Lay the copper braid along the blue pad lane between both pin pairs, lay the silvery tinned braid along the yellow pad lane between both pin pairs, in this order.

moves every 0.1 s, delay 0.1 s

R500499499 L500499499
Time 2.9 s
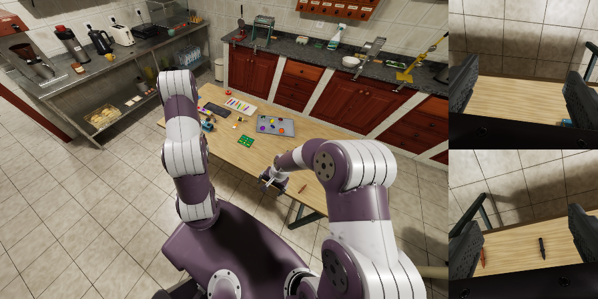C554 R554674316500600499420501560094e555557280 L467670369500600500421500561094e472553333

B502503500
B506509501
B511518503
B516528504
B522537505
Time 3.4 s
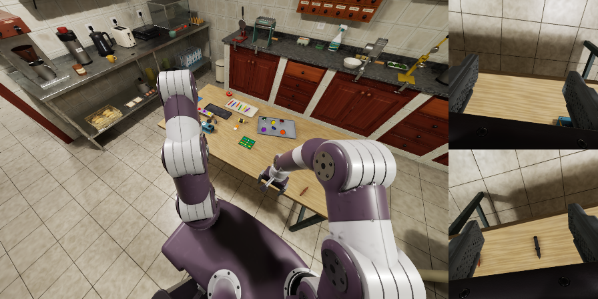C554 R554674317500600499420500560094e555557281 L466670370500600501421499561094e472554333

B526544506
R499500501 B530550507
L500500500 B532554508
B534558509
B535560509
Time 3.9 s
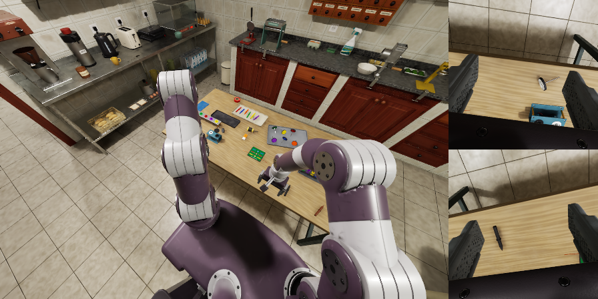C554 R554674316500600499420501560094e556557277 L467670369500600500421500561094e474554330

B535559508
B535557508
B532553507
B529549507
B525543506
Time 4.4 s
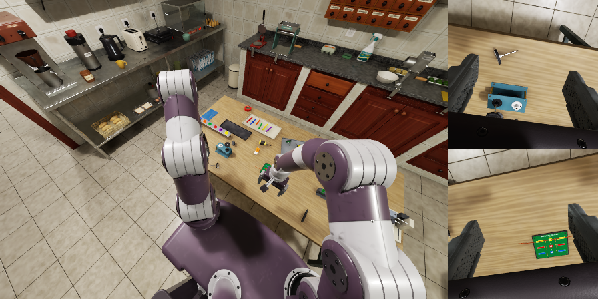C555 R554674315500600499420501560094e557557276 L467671368500600500421500561094e474553329

B521535505
B516526504
B510517503
B505508501
hold
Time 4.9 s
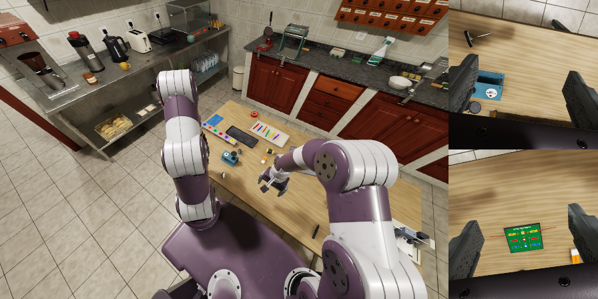C555 R555674315500600499420501560094e556556279 L467671367500600500421500561094e473553331

hold
hold
hold
hold
hold
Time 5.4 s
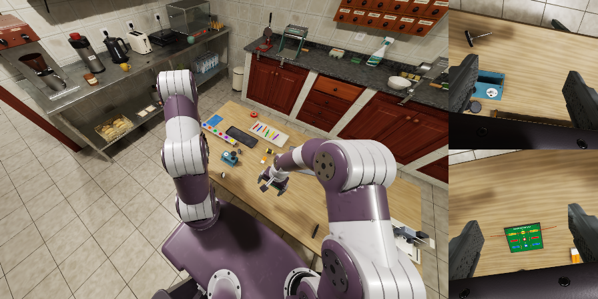C554 R554674316500600499420501560094e555557280 L467670369500600500421500561094e472554333

hold
hold
R503502499500497500500 L507501497500503500500
R506505501500493500500 L515505497500507500500
R511508502500488500500 L526509496500512500500
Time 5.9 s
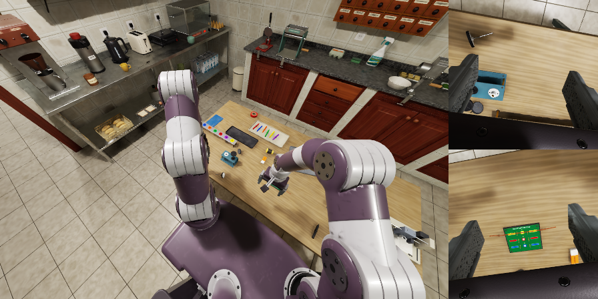C554 R555675316500600499417501556094e556558282 L470671368500600500424500565094e474554334

R515510503501484500500 L535511494500515500500
R517512503501482500500 L540513493500517500500
R518513503500482500500 L542514492500518500500
R518513504500481499500 L542514492501519499500
R518513504501481499500 L541514492501519499500
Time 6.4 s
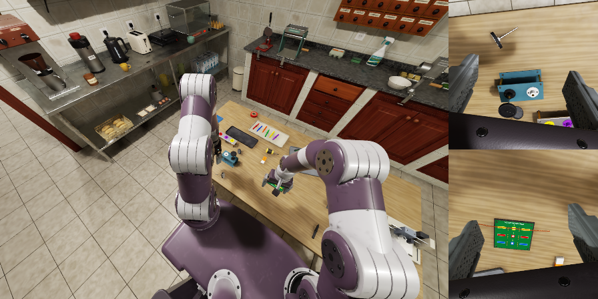C554 R563681318500600499405500531094e560562285 L488678366499600500444499583094e484557336

R517513504501481500500 L541514492500518499500
R517513503500481500500 L542514492500518499500
R518513504500481499500 L543515493500519499500
R518513504501481499500 L542515492500519499500
R518513504501482500500 L542514492500519499500
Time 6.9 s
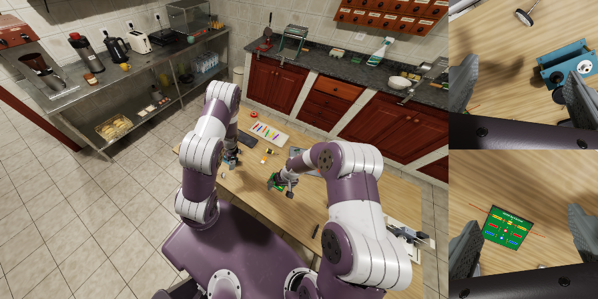C554 R572689321500600499400500495094e566569289 L510686362499600500475500597094e499564338

R518513504501481500500 L542514492500519499500
R518513504500481499500 L542514492500519499500
R518513504500481499500 L542515492500519499500
R518512505501482500500 L541515492500518499500
R518512505501481500500 L542514492500519499500
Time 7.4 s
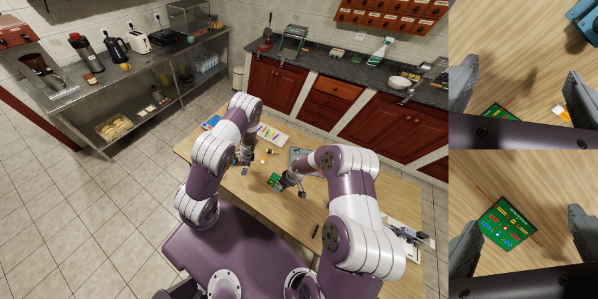C554 R581696324500600499408500461094e572576292 L531695358499600500510500600094e515572336

R518513505501481499500 L542514492500519499500
R518513505500481499500 L542515492500519499500
R518513505500481499500 L542515492501518499500
R517512505501482500500 L540514492500518499500
R515511504501484500500 L535512493500516499500
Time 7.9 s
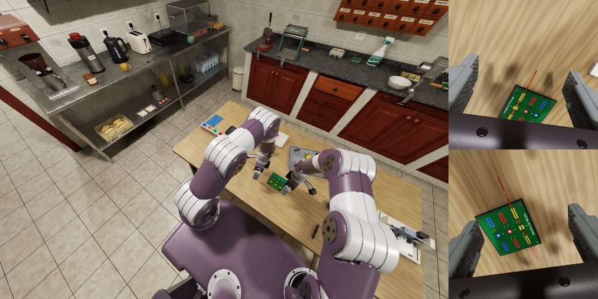C554 R591704327499600500429499430094e580586294 L555704353499600500545501589094e532585331

R512509504501487499500 L529509494500513498500
R509506503500491499500 L521507496500510498500
R505503501500494499500 L514504498500506499500
R502501501 L506501498500503500500
R500500499500499500500
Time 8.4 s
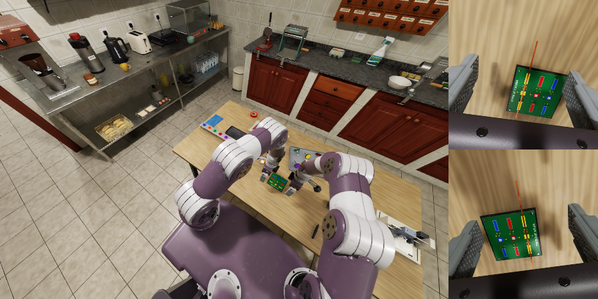C554 R596708329500600500441500419094e582590295 L565707351499600500559501581094e537591329

hold
hold
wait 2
R499498499
hold
hold
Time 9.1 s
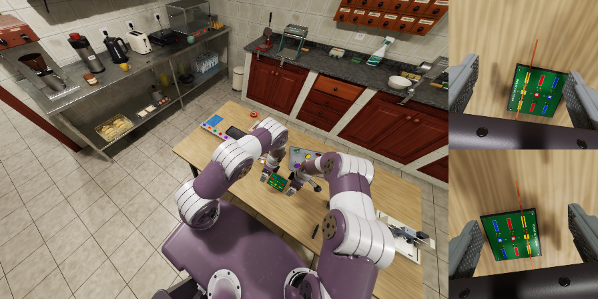C554 R596707329500600500441500419094e582590295 L565707351499600500559501581094e537591329

hold
R499507500501500500481 L501506500500500499481
R500516500501500500460 L503514501500501499460
R500523501500501500460 L505520503501501500467
R500525502500501500465 L506523503501501500469
R500526502500501500500 L506524503500501500500
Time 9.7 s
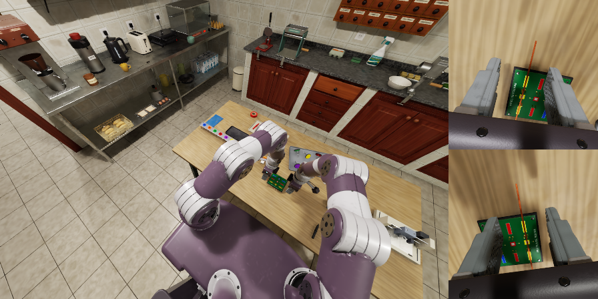C554 R596715329500600500441500420035e583598296 L567714352500600500560500580035e539599330

R500526502501501500491 L506524502500501500492
R500523502 L504522501
R500519501 L502518500
R499512500 L500511500
R499506499 L500505500
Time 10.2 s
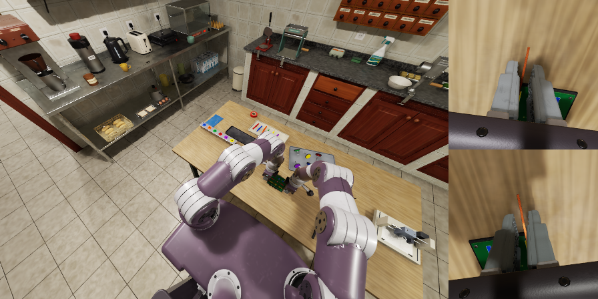C554 R596727330499600500440500420014e583610297 L569726353499600500560501580015e540610330

hold
hold
R500499499500500500486 L499499499500501500485
hold
hold
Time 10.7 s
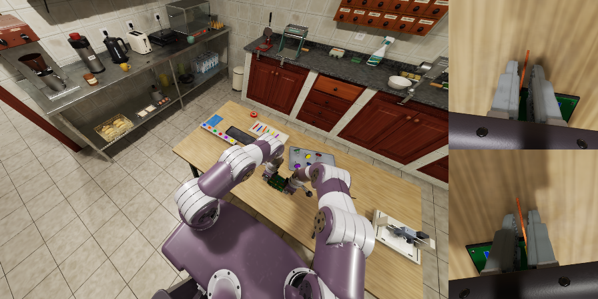C554 R596728331499600500440500420001e583610297 L569727354499600500561500579001e540611330

hold
hold
hold
R499493499 L500493499
R499487499 L500487500
R501483501 L501484502
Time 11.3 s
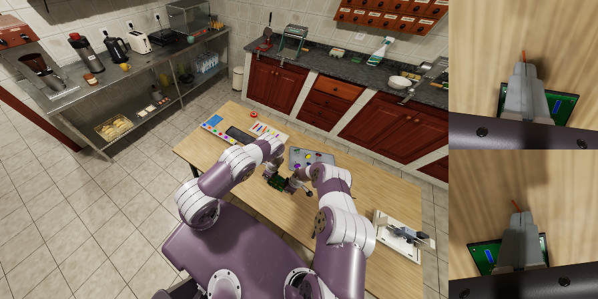C554 R596727330499600500440500420000e583609297 L569725354500600500561500579000e540610330

R503484504 L503484504
R508489511 L508489510
R513495517 L513495517
R515500519 L515500520
R514502518 L513502518
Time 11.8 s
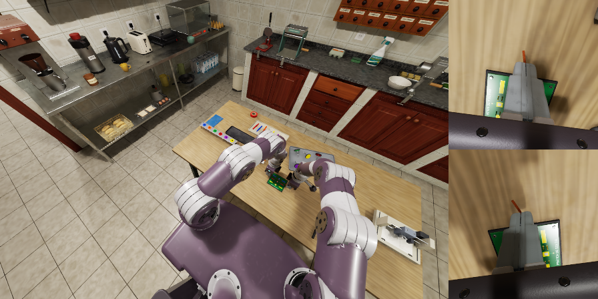C554 R600721336499600500440500420000e585607297 L574720359499600500561501579000e540608331

R508505511500500499500 L508505511
R503506505 L503506505
R500504501 L501504501
hold
L500499499501500499500
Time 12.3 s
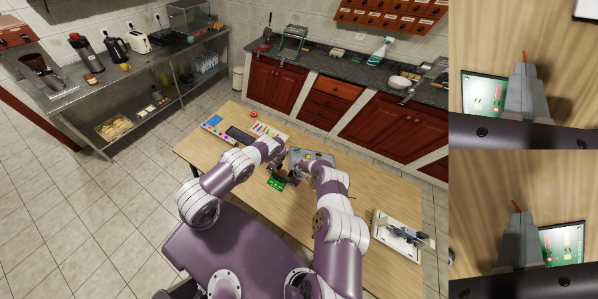C554 R603724340500600500440500420000e585614297 L577722364499600500561501579000e540615332

hold
hold
R500500499 L499501499
R499502499 L499503499
R499505500 L499505499
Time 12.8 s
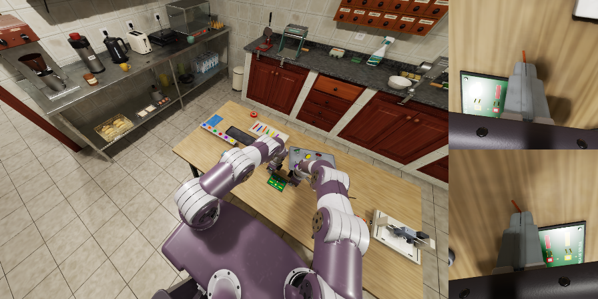C554 R603724340500600500440500420000e585614297 L577723363500600500561500579000e540615332

R499506500 L499506499
R500507499 L499507499
R500506499500500500515 L499506499500500500515
hold
R499500499
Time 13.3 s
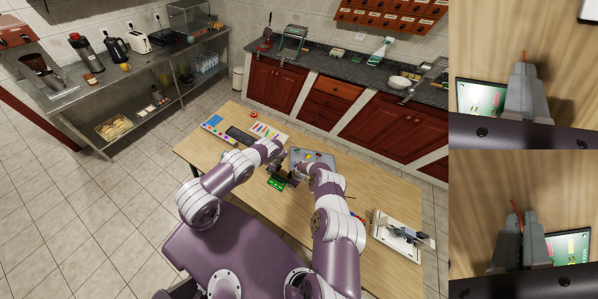C554 R603728341500600500440500420015e585619297 L577727363500600500561500579015e539619332

L500499499
hold
hold
hold
R500490499501500500507 L499490499500500500507
R500480499501500500530 L499479499500500500530
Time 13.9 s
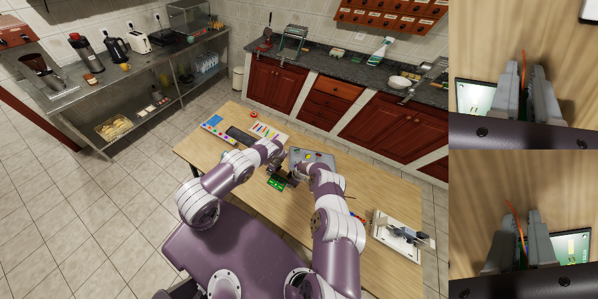C554 R603728340500600500440500420015e585617297 L577726363500600500561500579015e540618332

R500466499 L499466499
R499456498499500500525 L499456499500500500526
R499449499 L499450499
R499449499499500500517 L499449499500500500517
R499454499 L499454499
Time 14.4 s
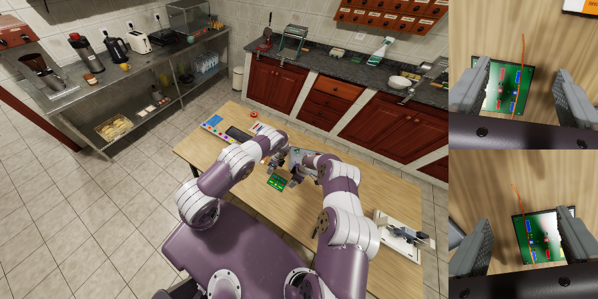C554 R603710340500600501440501420070e585601297 L577709363501600501561499579070e539601332

R499461499500500500506 L500461500499500501506
R500472499 L500472500
R500482499499500501500 L500482499
R499491499 L499492499
hold
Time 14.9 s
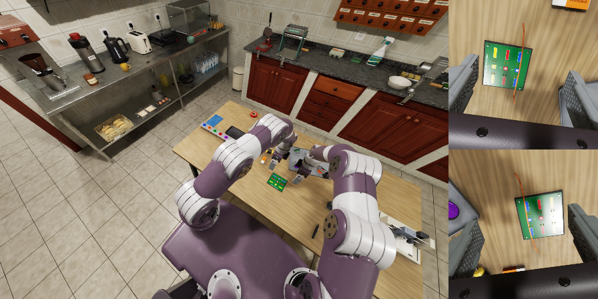C554 R603693340500600500440500420094e584587294 L577691363500600500561500579094e537588330

L499499499
hold
hold
hold
R500507499 L499507499
R501516500 L499516500500499500500
